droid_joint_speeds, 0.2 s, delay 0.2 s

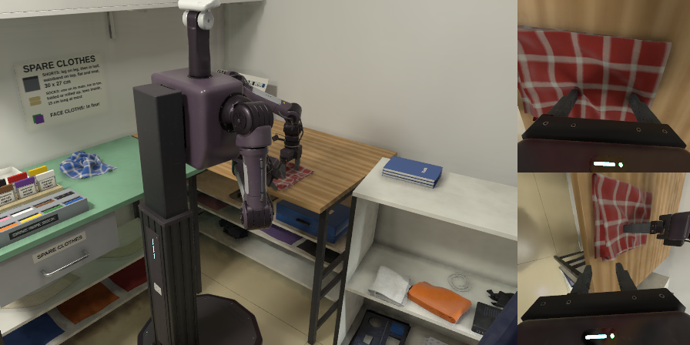R joints -7 13 -57 118 63 -56 -107, 409 -28 853, 66 9 -74, 74 10 67, 44. L joints 86 3 -120 52 -63 14 61, 580 57 816, 0 0 -100, 99 13 0, 96. Torso joints 750. Base. Camera -761 -1112 1661, 63 64 -43, 72 -69 2

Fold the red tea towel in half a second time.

[0.11, -0.11, 0.07, -0.15, -0.12, -0.09, 0.05, 0.60, -0.01, -0.05, -0.02, -0.11, -0.05, 0.10, -0.05, 0.12, 0.000, 0.000, 0.000, 0.00]
